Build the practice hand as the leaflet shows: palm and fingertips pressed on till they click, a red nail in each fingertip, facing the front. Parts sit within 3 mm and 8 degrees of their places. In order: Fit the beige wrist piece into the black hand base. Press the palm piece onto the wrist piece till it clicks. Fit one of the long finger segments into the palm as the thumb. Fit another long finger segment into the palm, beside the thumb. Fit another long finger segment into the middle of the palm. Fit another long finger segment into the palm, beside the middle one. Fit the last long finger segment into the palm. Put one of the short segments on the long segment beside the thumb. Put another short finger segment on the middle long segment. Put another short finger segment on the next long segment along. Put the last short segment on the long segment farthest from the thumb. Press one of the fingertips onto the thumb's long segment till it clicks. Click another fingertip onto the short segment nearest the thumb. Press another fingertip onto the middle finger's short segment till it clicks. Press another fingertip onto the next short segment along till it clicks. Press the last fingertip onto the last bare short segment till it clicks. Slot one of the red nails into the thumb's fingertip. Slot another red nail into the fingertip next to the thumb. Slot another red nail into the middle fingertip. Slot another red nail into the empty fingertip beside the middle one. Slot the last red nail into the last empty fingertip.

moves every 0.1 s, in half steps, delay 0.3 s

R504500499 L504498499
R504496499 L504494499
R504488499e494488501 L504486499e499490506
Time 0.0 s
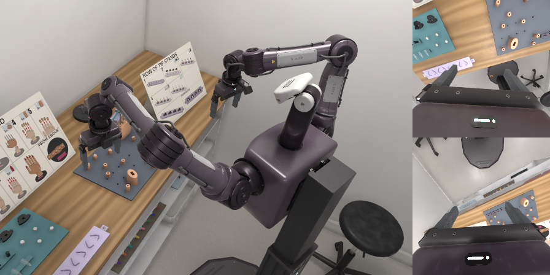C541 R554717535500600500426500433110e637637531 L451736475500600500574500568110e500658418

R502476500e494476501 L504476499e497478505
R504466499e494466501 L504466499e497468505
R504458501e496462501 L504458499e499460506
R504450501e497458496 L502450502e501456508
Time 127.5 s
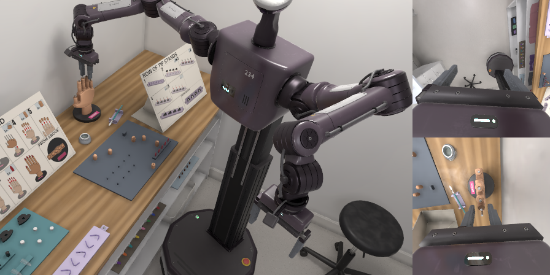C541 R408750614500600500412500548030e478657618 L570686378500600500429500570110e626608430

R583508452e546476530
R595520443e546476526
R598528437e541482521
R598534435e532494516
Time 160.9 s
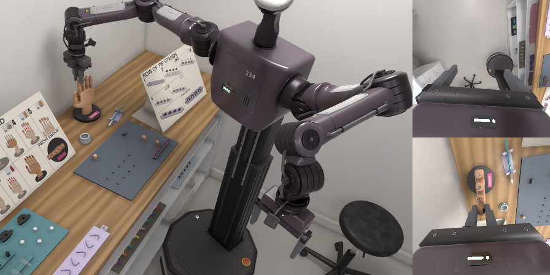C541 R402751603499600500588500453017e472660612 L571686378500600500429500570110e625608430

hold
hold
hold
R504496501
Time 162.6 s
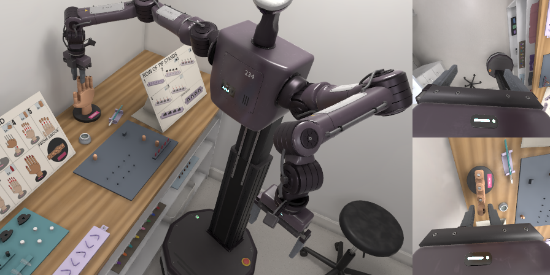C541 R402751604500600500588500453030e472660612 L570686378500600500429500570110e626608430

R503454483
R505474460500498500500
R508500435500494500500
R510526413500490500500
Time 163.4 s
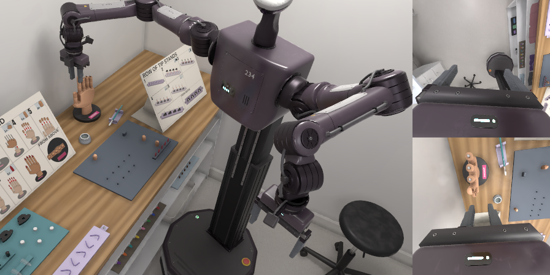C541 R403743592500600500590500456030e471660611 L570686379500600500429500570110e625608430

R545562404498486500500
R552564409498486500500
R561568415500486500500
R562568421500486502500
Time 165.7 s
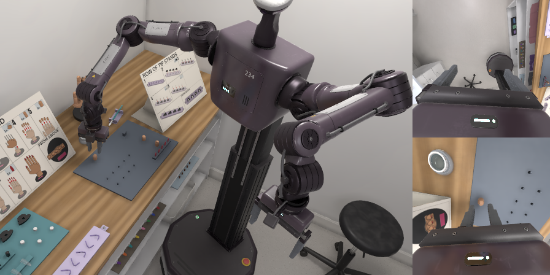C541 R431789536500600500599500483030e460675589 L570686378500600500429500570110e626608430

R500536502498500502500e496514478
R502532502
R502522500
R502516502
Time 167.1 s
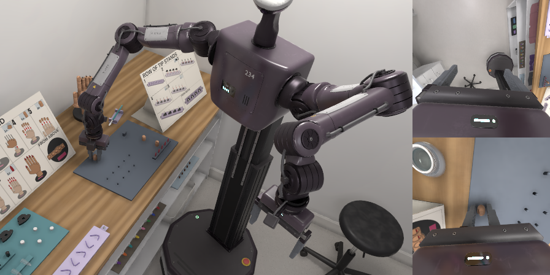C541 R431801537500600500599500483018e459680584 L570686378500600500429500570110e626608430

hold
R500480500
R500458502500494500500
R501434508500478500500
R498416511500460500500
R494414520502444500500
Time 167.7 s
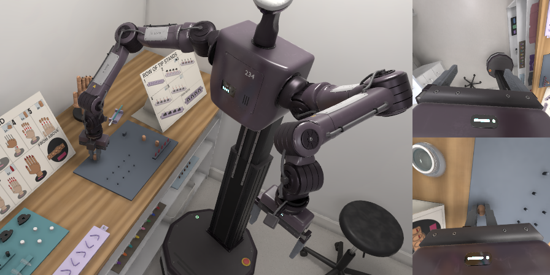C541 R431799537500600499599500483017e459679585 L570686378500600500429500570110e626608430

R493420528502434500500
R490424534500430500500
R486430543500428500500
R483436552500428500500
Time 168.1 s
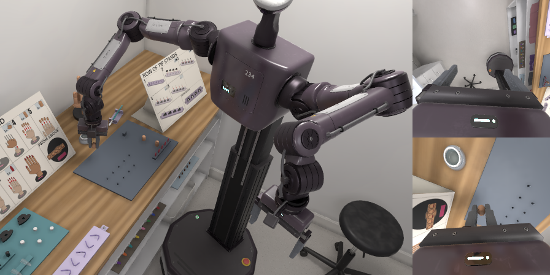C541 R430785538499600499600501505017e461671593 L570686378500600500429500570110e626608430

R482442556500430500500
R481448561502430500500
R478454565502428500500
R476458568500428500500
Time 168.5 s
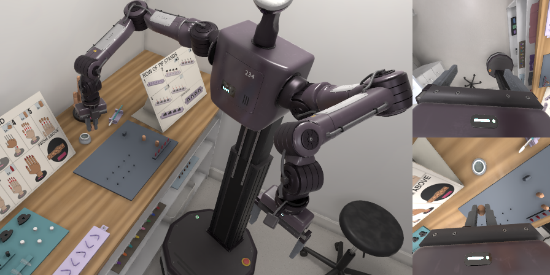C541 R426767548499600499578501562017e465664603 L570686378500600500429500570110e626608430

R476460570500430500500
R477462572500430500500
R477464572500428500500
R477464572500428500500
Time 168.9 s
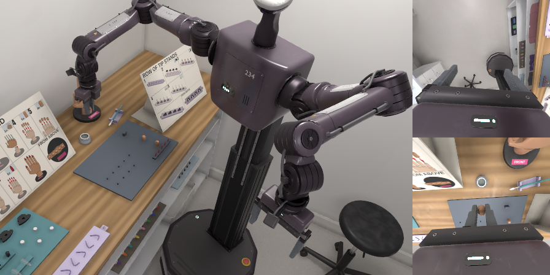C541 R422758561500600500540500591017e471660611 L570686378500600500429500570110e626608430

R477466572500430500500
R477466572500430502500e506502509
R477466572500428502500e505504505
R477470573502430500500e500500500
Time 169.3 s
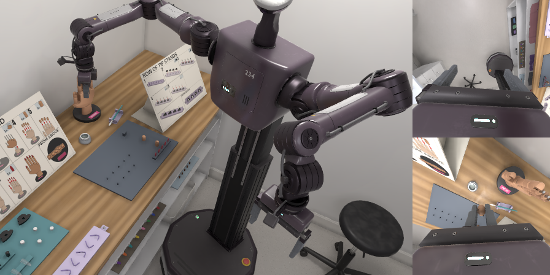C541 R415748579500600499480501598017e476658616 L570686378500600500429500570110e626608430

R477476572502434500500e493498495
R478488567500444500500e488502492
R481500561500458500500e488504490
R488514543500476502500
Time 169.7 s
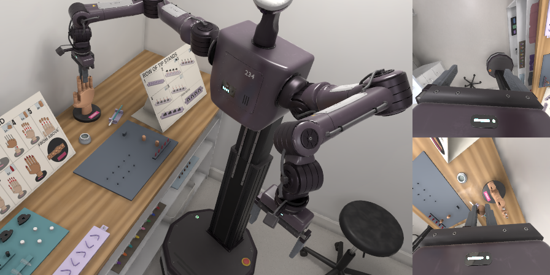C541 R409741595500600499432501574017e478658618 L570685378500600500429500570110e626608430

R494524522500490502500
R500522508
R504514499
hold
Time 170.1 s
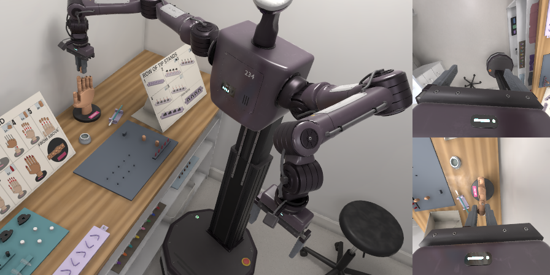C541 R405742608500600499413501549017e476658616 L570686379500600500429500570110e625608430

R504500501
hold
hold
hold
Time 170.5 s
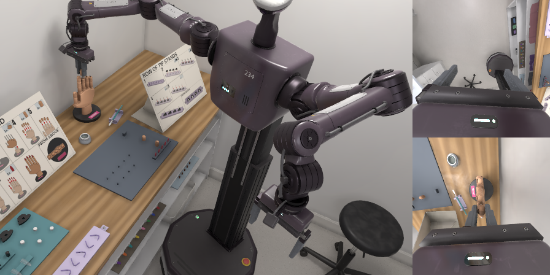C541 R404746609500600499412500547017e476659616 L570686378500600500429500570110e626608430

hold
R504496497
hold
hold
hold
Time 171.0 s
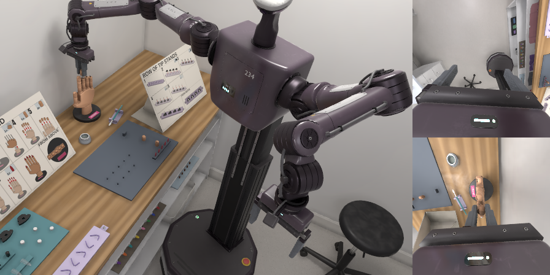C541 R404746609500600499412500547017e476659616 L570686379500600500429500570110e625608430

R506504499
R508508499502500500500
R506506499
R504504499
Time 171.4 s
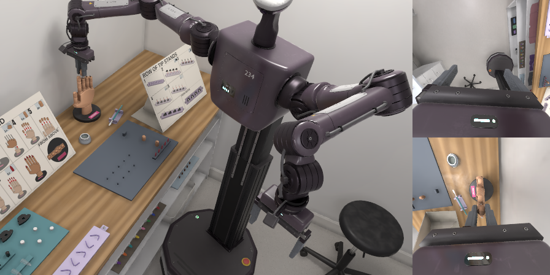C541 R404746609500600499412500547017e476659616 L570686378500600500429500570110e625608430

R502504500
R502504500
R504504499
R504504499
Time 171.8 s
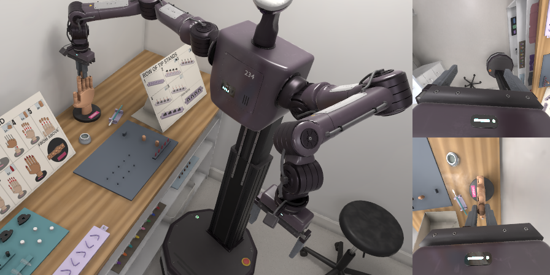C541 R405748608500600500412500547017e475659616 L570686378500600500429500570110e625608430

R504504499
hold
hold
R504508499
R504512499
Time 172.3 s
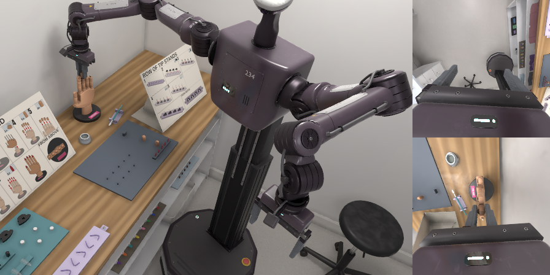C541 R405748608500600500412500548017e475659615 L570686378500600500429500570110e625608430

R504516499
R504518501
R504516499
hold
hold
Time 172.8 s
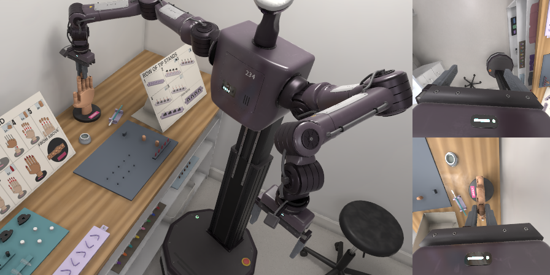C541 R405749608500600500412499548017e475659615 L571686378500600500429500570110e625608430

R504506499
R504502499
R504498499
R504496499
R504494499
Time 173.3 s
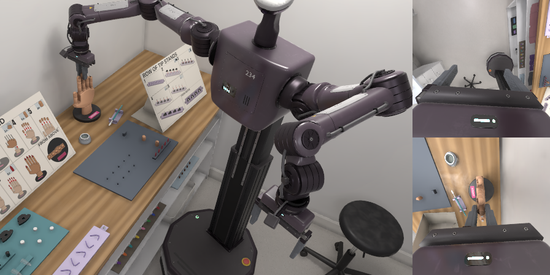C541 R405750608500600500412500548017e475659615 L570686378500600500429500570110e625608430

hold
hold
R504496499
R504498499500500500513
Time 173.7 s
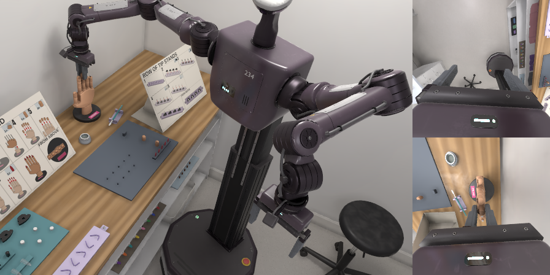C541 R405750608500600500412500547017e475659615 L570685379500600500429500570110e625608430

hold
hold
hold
hold
hold
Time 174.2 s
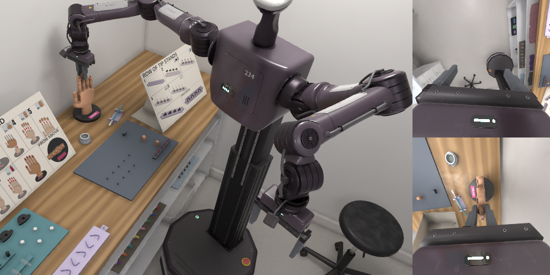C541 R405750608500600500412500547017e475659615 L570685378500600500429500570110e626608430

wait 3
R504482501
R504464501
R506456499
R509458496500502500500
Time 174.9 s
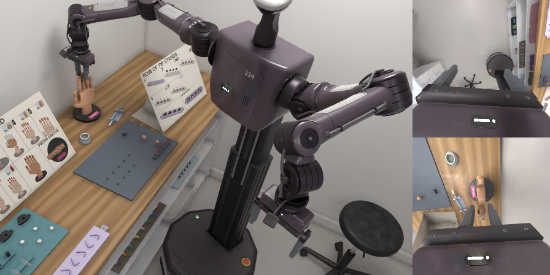C541 R405750608501600500412500547030e475659615 L570686379500600500429500570110e626608430

R511460496500504500500
R524468489500510500500e517484513
R543480480500518500500e531472523
R566502471500532500500e540464529
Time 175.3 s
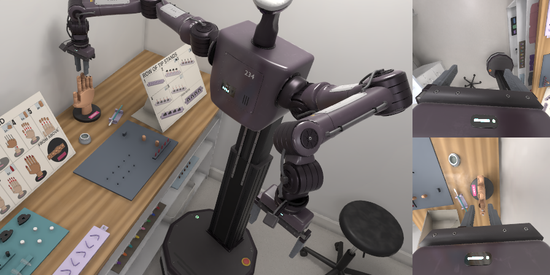C541 R405743608500600500412500548030e477658617 L570686378500600500429500570110e626608430

R585524464500546500500e546456528
R593542456498556500500e543460522
R597556455498560500500e536484520
R595562456500560500500
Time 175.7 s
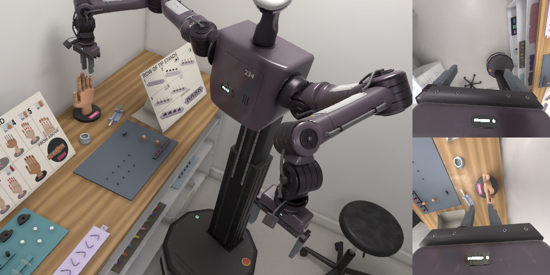C541 R412738605500600501418500557030e483652622 L570686379500600500429500570110e626608430

R592564456500560500500
R594566458498562500500
R594564458498562500500
R592564458500560500500
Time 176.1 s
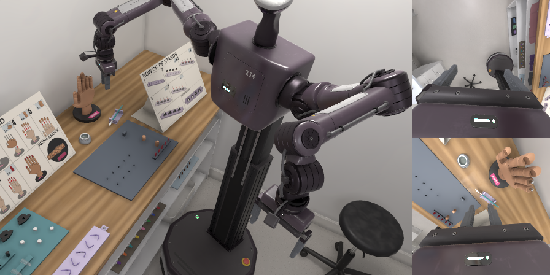C541 R435750594500600501454500589030e492647627 L570685378500600500429500570110e625608430

R592566458500560500500e482520493
R588566459498560500500e478522492
R582566462498558502500e469526486
R569562469500546500500
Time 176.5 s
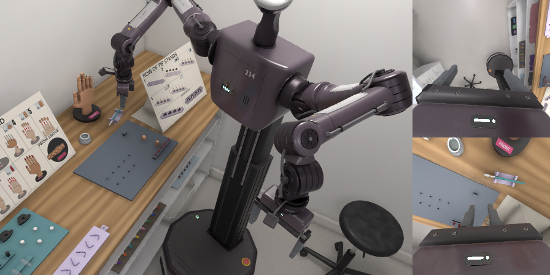C541 R453763586500600500494500600030e493647627 L570686378500600500429500570110e625608430

R555552477500530500500
R536542485500516500500
R521534492500506500500
R510524498498502500500
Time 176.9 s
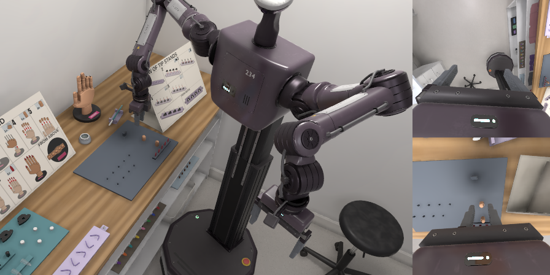C541 R472778577500600500538500593030e486653624 L570686378500600500429500570110e625608430

R504516501
hold
R502502502
hold
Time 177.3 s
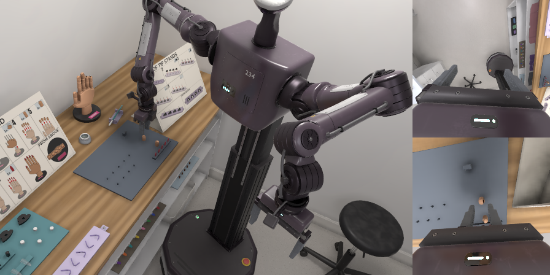C541 R478788574500600500548500588030e480657619 L570686378500600500429500570110e625608430

hold
R500498500
hold
R500502502
R500514502
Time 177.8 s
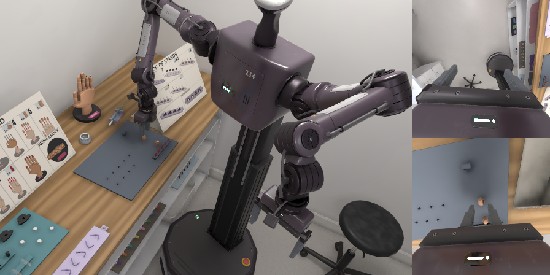C541 R478789574500600499548501588030e479658619 L570686378500600500429500570110e625608430

R500526502
R500534502502498500500
R500536502
R502530502
